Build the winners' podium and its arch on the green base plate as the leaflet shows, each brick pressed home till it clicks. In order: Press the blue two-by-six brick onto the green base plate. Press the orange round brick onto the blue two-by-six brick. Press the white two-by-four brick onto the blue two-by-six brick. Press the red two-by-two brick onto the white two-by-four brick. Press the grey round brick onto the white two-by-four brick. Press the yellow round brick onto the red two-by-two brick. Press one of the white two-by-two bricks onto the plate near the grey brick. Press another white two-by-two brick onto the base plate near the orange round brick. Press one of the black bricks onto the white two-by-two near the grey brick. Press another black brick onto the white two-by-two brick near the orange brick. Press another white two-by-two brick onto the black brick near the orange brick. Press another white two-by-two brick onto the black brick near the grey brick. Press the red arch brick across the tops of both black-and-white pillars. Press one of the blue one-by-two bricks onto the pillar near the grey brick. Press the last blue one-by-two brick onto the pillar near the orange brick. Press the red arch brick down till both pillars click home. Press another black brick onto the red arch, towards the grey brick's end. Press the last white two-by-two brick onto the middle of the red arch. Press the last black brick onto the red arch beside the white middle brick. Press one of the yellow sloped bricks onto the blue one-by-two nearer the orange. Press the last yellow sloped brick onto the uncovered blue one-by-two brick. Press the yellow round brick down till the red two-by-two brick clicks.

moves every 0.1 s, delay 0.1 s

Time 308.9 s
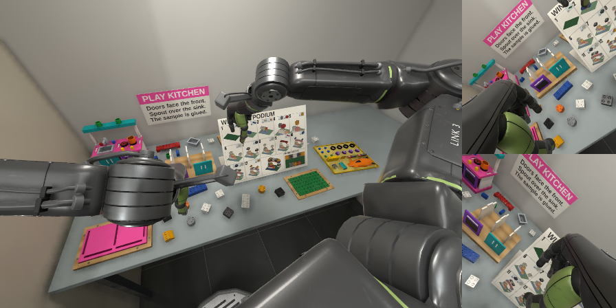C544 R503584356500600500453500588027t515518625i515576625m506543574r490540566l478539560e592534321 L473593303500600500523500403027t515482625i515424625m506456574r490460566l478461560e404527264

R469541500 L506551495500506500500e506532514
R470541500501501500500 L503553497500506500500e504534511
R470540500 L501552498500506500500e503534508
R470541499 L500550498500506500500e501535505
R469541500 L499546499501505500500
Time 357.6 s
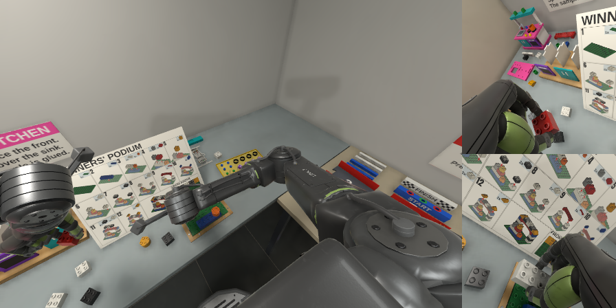C544 R456638319500600500449500586014t515527624i516567625m507545562r490543556l478542551e538590331 L409600286501600501600499501015t517474624i516434625m507455562r490457556l478458551e381530237

B485456521
B488465517
B492475512
Rt506538483 B495485507
hold
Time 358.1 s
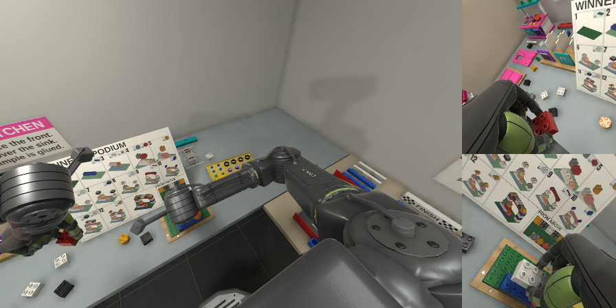C544 R455638319500600500449500586014t515527624i516567625m507545562r490543556l478542551e536590330 L408600286500600500600500501015t515474624i516434625m507455562r490457556l478458551e380530236

hold
R499499498
hold
hold
R500511499 L498511498500506500500
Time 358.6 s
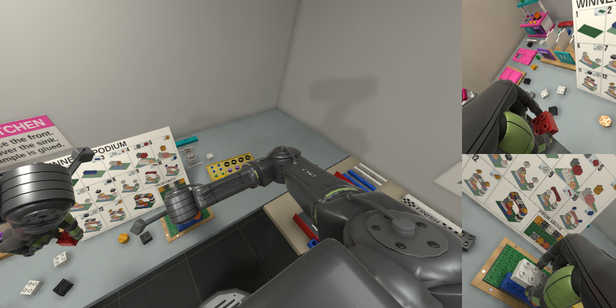C544 R456638319501600500449500586014t516527624i516567625m507545562r490543556l478542551e539590331 L409601286501600500600499501015t515474624i516434625m507455562r490457556l478458551e382530236

R497522499 L491525496500512500500
R496525499 L486534494500516500500
R497522499 L484536493500518500500
R500513498500500501500 L484538492500518500500e489518478
R501503499 L485538493501518500500e490522476
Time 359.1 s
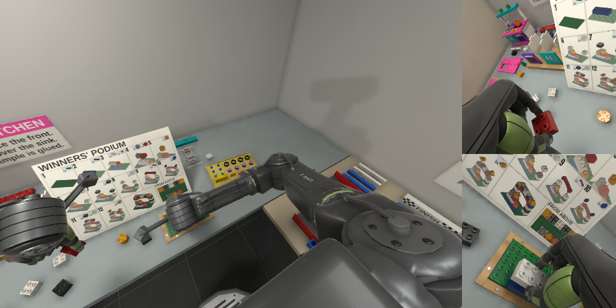C544 R454648319501600500449500586014t516527624i516567625m507545562r490543556l478542551e538595328 L404614284501600500598499478014t515474624i516434625m507455562r490457556l478458551e377538229

L486537494501519501500e488532469
L485537494500518501500e491535469
Rt503538483 L486532494500515500500e495524474
L490524495501512500500e497516480
L495512497501507501500e499509489
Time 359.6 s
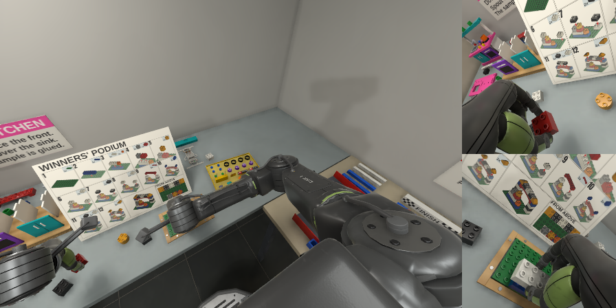C544 R454649319500600500449500586014t516527624i516567625m507545562r490543556l478542551e539596328 L395635280501600499585499447014t515474624i516434625m507455562r490457556l478458551e372552215

Le501505496
hold
hold
R506503501 L501499500
R510506501499501501500e509499500
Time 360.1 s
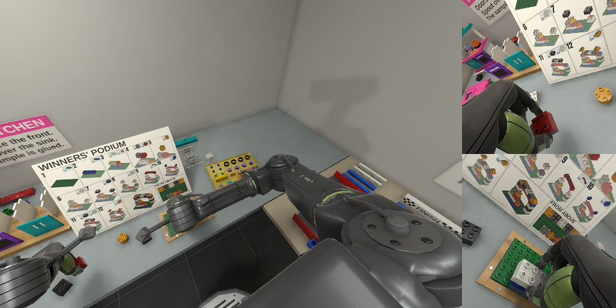C544 R454649319500600500449500586014t515527624i516567625m507545562r490543556l478542551e538595328 L394638280500600500582500442015t515474624i516434625m507455562r490457556l478458551e372554211

R509506501
R504505501
R501503502
R499500503
R501500502
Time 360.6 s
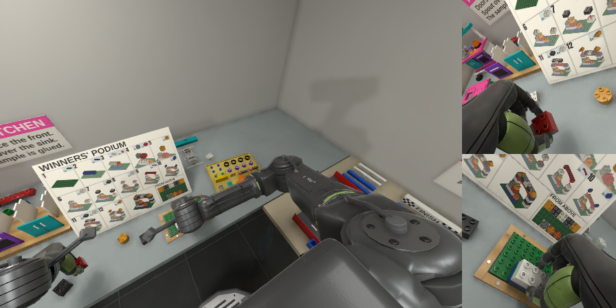C544 R457652320499600499449500586014t515527624i516567625m507545562r490543556l478542551e541596328 L394638280500600500582500442015t515474624i516434625m507455562r490457556l478458551e372555212

R503500499
R502499499
R501500501
R501504501
R502509500500500499500
